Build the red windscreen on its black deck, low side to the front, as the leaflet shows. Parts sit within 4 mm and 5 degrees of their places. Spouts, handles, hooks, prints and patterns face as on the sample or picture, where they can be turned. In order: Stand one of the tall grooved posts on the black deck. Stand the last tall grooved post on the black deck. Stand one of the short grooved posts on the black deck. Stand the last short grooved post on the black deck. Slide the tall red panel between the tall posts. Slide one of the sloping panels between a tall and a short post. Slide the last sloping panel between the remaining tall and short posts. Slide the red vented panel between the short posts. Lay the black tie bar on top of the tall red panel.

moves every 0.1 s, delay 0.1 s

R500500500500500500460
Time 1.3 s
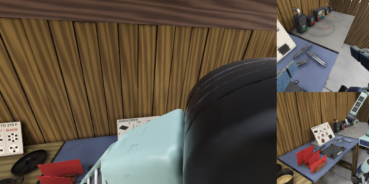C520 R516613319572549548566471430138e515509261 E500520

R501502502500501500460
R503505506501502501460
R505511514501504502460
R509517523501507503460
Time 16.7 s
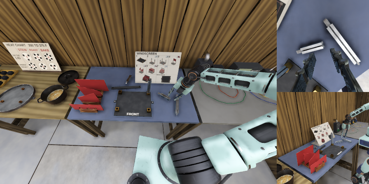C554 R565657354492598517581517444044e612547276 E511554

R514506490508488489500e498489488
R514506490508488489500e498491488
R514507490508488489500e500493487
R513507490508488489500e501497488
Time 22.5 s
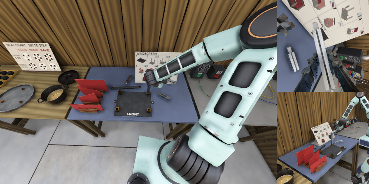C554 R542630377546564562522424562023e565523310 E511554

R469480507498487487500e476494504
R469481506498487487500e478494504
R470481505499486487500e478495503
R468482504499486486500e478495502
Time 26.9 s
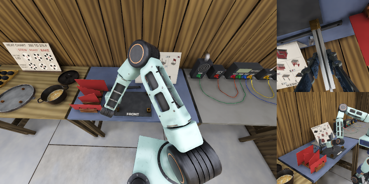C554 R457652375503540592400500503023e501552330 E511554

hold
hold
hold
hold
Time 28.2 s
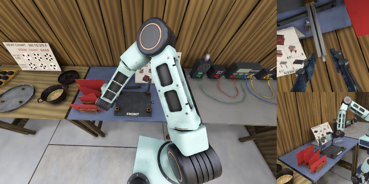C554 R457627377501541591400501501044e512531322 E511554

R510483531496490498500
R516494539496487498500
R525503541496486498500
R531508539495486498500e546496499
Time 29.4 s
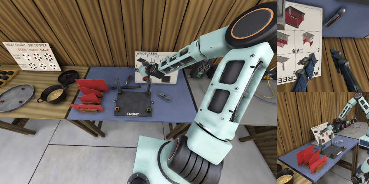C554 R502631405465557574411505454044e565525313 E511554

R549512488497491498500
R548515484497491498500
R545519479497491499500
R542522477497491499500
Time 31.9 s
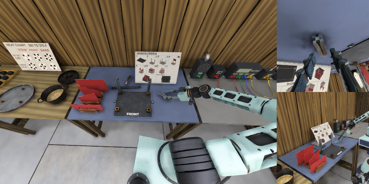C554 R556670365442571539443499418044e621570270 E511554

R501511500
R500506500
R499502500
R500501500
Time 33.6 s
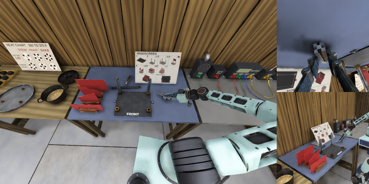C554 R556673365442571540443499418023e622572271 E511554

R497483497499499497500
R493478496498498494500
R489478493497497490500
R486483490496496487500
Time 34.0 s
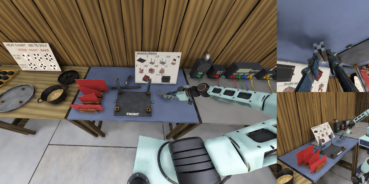C554 R554666364447576537444502417023e619562272 E511554

R484487488494495485500
R483488488493495483500
R482488488494494483500
R482489488494494483500
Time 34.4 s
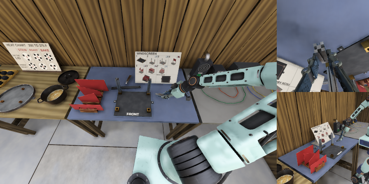C554 R547660359464589527452507413023e601535285 E511554

R483489488494495483500
R483488488494495482500
R483489487495495482500
R483490487494495483500
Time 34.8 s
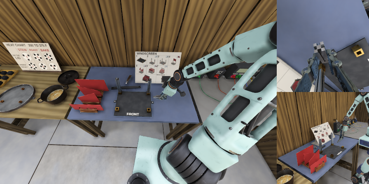C554 R540655354487598517461511409023e572515295 E511554

R482490488494495483500
R482490488494494483500
R482490488494494483500
R483490489495495483500
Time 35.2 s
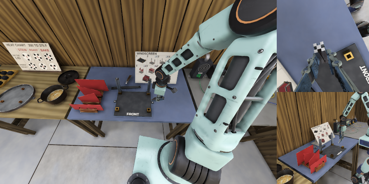C554 R533650348511599509472511405023e549509298 E511554

R483491488495495483500
R483491487494495483500
R482491488494495483500
R482491488494495483500
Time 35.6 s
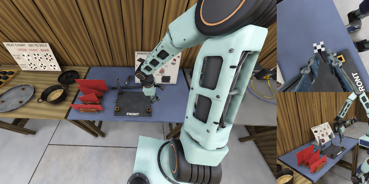C554 R524646343539592502483509402023e532510303 E511554

R483493487494495483500
R483495488494495483500
R484499489495495484500
R485503489495495485500
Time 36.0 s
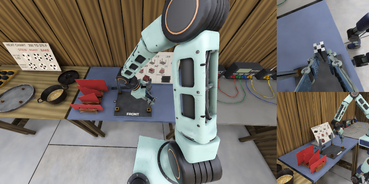C554 R518643338559581498491505401023e522516309 E511554

R489508491496497489500
R492512494497498492500
R496511497
R498509499
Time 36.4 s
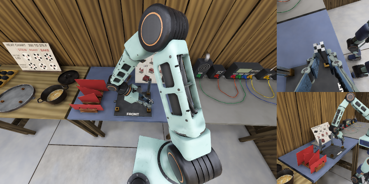C554 R513647335571571497496500400023e511525316 E511554

R500504500
R501502500500500500500
R500500500
hold
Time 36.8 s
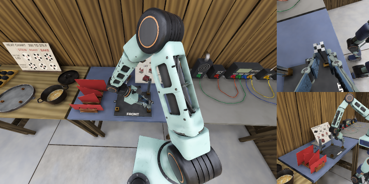C554 R513649335571571497496500400023e509527317 E511554

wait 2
R500502500
R500504500
R500506500
R500508500
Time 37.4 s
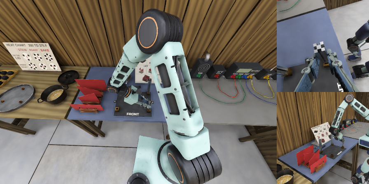C554 R513650335571571497496500400023e509528318 E511554

R500509500
R500510500
R500511500
R500511500e498510507
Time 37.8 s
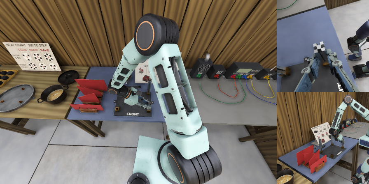C554 R513655335571570497496500400023e507531320 E511554

R500509500e499508506
R500506500e498505503
R500503500e498503501
Re499502501
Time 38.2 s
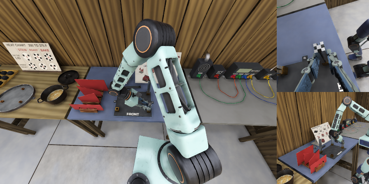C554 R513658335571570497496500400023e507534322 E511554

hold
hold
R500500500
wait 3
R500500500500500500521
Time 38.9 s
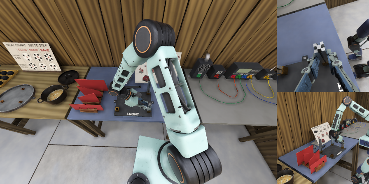C554 R513658335571570497496500400023e507534322 E511554

hold
hold
hold
hold
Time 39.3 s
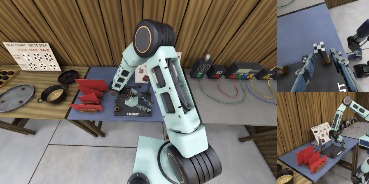C554 R513658335571570497496500400044e507534322 E511554

hold
R494499500
R487496500
R478492502500499500500
R471488505500498500500
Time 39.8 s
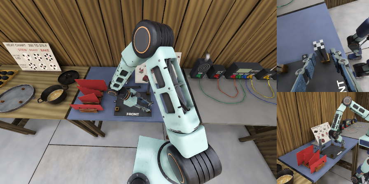C554 R509657335571571497496500400044e505534321 E511554

R468486512499495502500
R471486520497492504500
R479487529496489506500
R485489536496486507500
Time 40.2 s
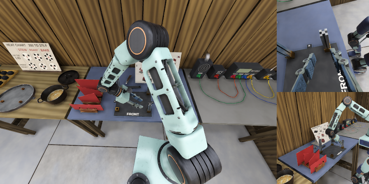C554 R498651341569573501503498400044e503533320 E511554

R488489539495484507500
R488489540495483508500
R489489540495483508500
R489489541495483508500
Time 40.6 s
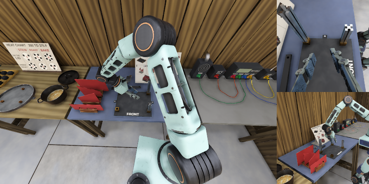C554 R492647357559580509526492404044e508531320 E511554

R489491540495483508500e518501507
R488492540495483508500e518503508
R489493539495484508500e516506509
R489494540496483508500
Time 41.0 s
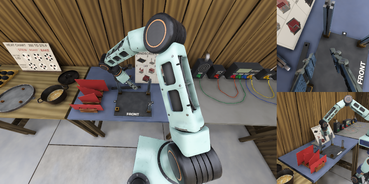C554 R486642377545588516553489416044e516533324 E511554

R489497540496483508500
R488499540495483509500
R488499540495483509500
R488499540495483508500
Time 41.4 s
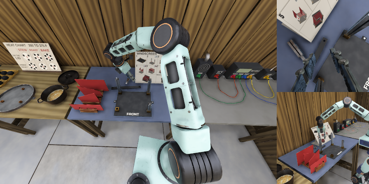C554 R482641392531593518571490430044e521537328 E511554

R488499540495483508500
R488500539495484508500
R490503536496485507500
R491508530497487507500
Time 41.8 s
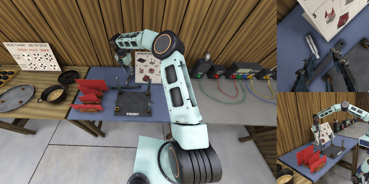C554 R476640411514598515588495453044e522552336 E511554

R493517521498491505500
R496525513499494503500
R497532506
R499536502
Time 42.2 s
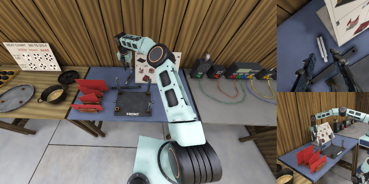C554 R474647419506599512593499464044e519562339 E511554

R500534500
R500529500
R500520500
R500512500e503507501
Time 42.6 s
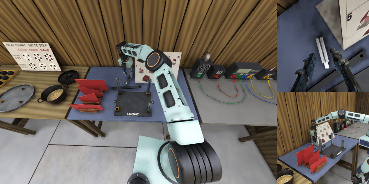C554 R474663419506599513593499464044e518570341 E511554

R500505500
hold
hold
hold
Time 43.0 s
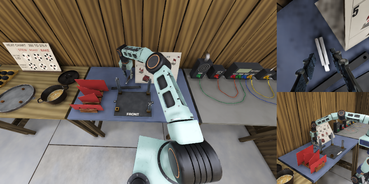C554 R474665419506599513593499464044e519571341 E511554

R500502500
R500506500
R499511500
R499514500
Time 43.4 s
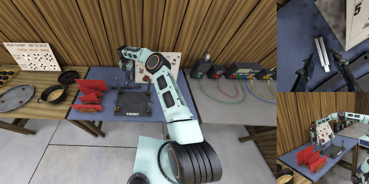C554 R474667419506599513593499464044e519572341 E511554

R500516500
R500515500
R499510500
R499506500501500500500
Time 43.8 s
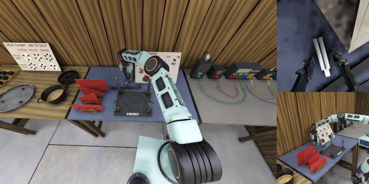C554 R474673419506599513593499464044e518576342 E511554

R500503500
R501501500
hold
R500500500500500500460
R500500500500500500460
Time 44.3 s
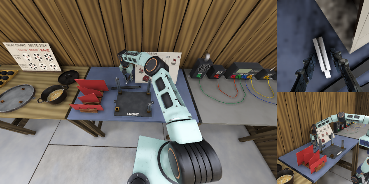C554 R474674419506599514593499464044e518576342 E511554

R500500500500500500460
R500500500500500500464
hold
hold
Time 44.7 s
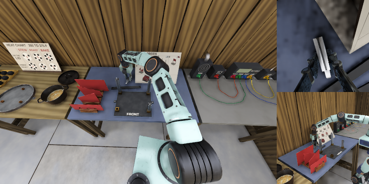C554 R474674419506599514593499464023e518576342 E511554

hold
hold
R500494500
R500487500
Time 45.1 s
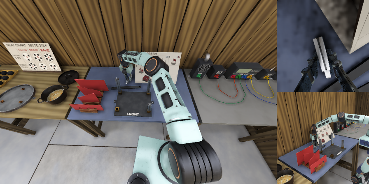C554 R474674419506599514593499464023e518576342 E511554

R500474500
R500463500
R500454500
R500449499
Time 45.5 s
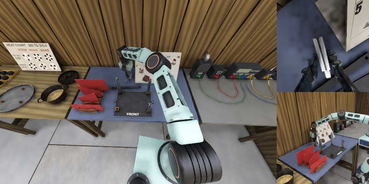C554 R474664419506599514593500464023e519570341 E511554

R499448496502499500500e509470494
R498452491504499499500
R497457484508499498500
R495461477512498497500
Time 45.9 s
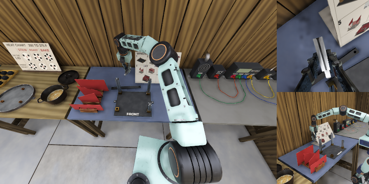C554 R473640417506598519594501465023e524550336 E511554

R494465469515497497500
R494468466516497497500
R493470464517497496500
R493471465517497496500
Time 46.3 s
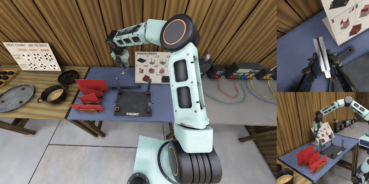C554 R470625404509590542595504470023e526526320 E511554

R492472465517497496500e492463460
R493475465517498496500e490470463
R493483465517498496500e486478468
R493492465517497496500
